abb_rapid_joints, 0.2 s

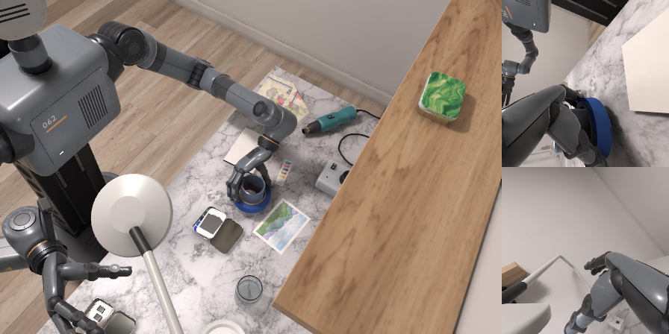R joints -18 87 10 144 -15 -62 169, 525 -289 379, 93 36 -9, 38 -88 29, 96, tips 17 -13 122, 29 106 124, 6 107 125, -18 107 121. L joints 16 43 -6 107 96 -89 -110, 527 193 43, 46 -41 -79, 64 77 -3, 96, tips 18 14 121, 29 -107 123, 6 -106 125, -17 -100 121. Torso joints 531. Camera 752 -339 1062, -22 50 -84, 84 53 9
T_ROB_R: MoveAbsJ [-18.0,86.8,9.8,143.8,-15.2,-62.3,169.3], vmax, fine, tool0;
T_ROB_R: g_MoveTo 96.0;
T_ROB_R: Set_thumb [16.8,-12.7,121.9];
T_ROB_R: Set_index [29.1,105.9,123.5];
T_ROB_R: Set_middle [5.6,107.0,124.6];
T_ROB_R: Set_ring [-18.0,106.8,121.1];
T_ROB_L: MoveAbsJ [16.3,43.1,-5.8,107.1,96.1,-89.3,-110.1], vmax, fine, tool0;
T_ROB_L: g_MoveTo 96.0;
T_ROB_L: Set_thumb [17.6,14.1,121.2];
T_ROB_L: Set_index [29.2,-107.3,123.0];
T_ROB_L: Set_middle [5.6,-106.1,124.8];
T_ROB_L: Set_ring [-17.4,-100.5,120.9];
Set_torso [530.7];

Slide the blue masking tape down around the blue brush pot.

T_ROB_L: MoveAbsJ [15.6,42.5,-6.7,106.0,95.1,-88.5,-111.8], vmax, fine, tool0;
T_ROB_L: g_MoveTo 89.4;
T_ROB_L: Set_thumb [17.3,-5.8,124.5];
T_ROB_L: Set_index [28.2,-88.8,128.0];
T_ROB_L: Set_middle [5.6,-92.4,125.9];
T_ROB_L: Set_ring [-17.9,-100.7,121.0];
